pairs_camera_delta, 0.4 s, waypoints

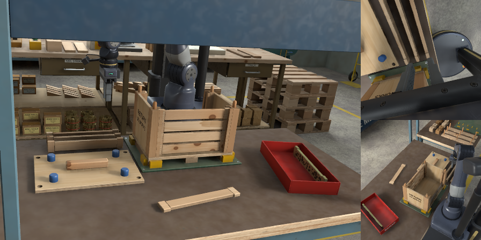R -288 -91 1498, -10 94 34, -36 -35 87, 28. Base. Camera 635, 10 -93 -34

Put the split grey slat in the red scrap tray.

position x=+119 y=-79 z=-4 rotation rx=+0.2 ry=+0.1 rz=-0.4 | base forward=+0 left=+0 turn_left=+0.0
